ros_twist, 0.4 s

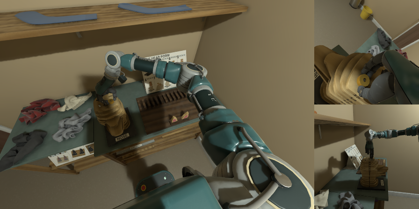R 546 87 276, 0 -1 -100, -20 98 -1, 24, tips 15 27 124, 23 66 125, 6 66 125, -10 40 66, -22 39 59. Base. Head -20 53. Camera 124 -29 718, 56 -20 -80, -34 -94 0

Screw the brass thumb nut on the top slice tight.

twist: {linear: {x: -0.001, y: 0.002, z: -0.001}, angular: {x: 0.03, y: 0.02, z: 0.23}}
gripper: {position: 0.005}
thumb: {thumb_x: 0.006, thumb_y: 0.057, thumb_z: -0.022}
index: {index_x: -0.002, index_y: -0.024, index_z: -0.010}
middle: {middle_x: 0.000, middle_y: -0.024, middle_z: -0.013}
ring: {ring_x: 0.000, ring_y: 0.000, ring_z: -0.008}
little: {little_x: 0.002, little_y: 0.000, little_z: -0.005}
cmd_vel: {linear: {x: 0.000, y: 0.000}, angular: {z: 0.000}}
head: {pan: 0.00, tilt: 0.00}
